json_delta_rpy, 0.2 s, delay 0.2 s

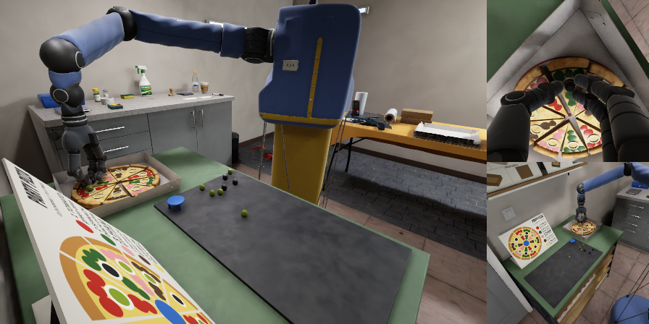R 759 -563 37, 1 -1 -100, -94 -35 -1, 16, tips 0 -19 176, 15 19 178, -15 18 178. Base. Camera 1193 135 394, -85 -32 -41, -36 93 2

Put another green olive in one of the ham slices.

{"arm": {"position": {"x": -0.5, "y": 0.2, "z": 9.5}, "grip": 0.22, "thumb": {"thumb_x": 0.0, "thumb_y": -7.8, "thumb_z": 0.0}, "index": {"index_x": 0.0, "index_y": 7.0, "index_z": 0.1}, "middle": {"middle_x": 0.0, "middle_y": 7.8, "middle_z": 0.1}}}
